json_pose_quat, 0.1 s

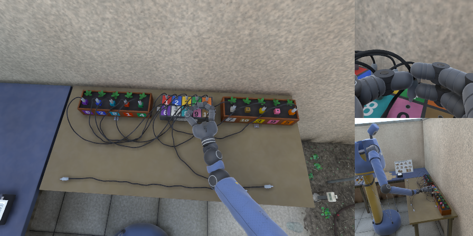R 859 -357 106, 97 22 -5, 22 -97 9, 0, tips 0 -13 159, 15 5 158, -15 13 160. Base. Camera 423 -278 927, 40 2 -91, 2 -100 -1
{"arm": {"position": [0.859, -0.357, 0.106], "rotation": [0.046, -0.715, -0.111, -0.688], "gripper": 0.000, "thumb": [0.000, -0.013, 0.159], "index": [0.015, 0.005, 0.158], "middle": [-0.015, 0.013, 0.160]}, "base": [0.000, 0.000, 0.000]}

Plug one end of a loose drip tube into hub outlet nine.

{"arm": {"rotation": [0.046, -0.717, -0.110, -0.687], "thumb": [0.000, 0.002, 0.150], "index": [0.015, -0.003, 0.153], "middle": [-0.015, -0.001, 0.154]}}
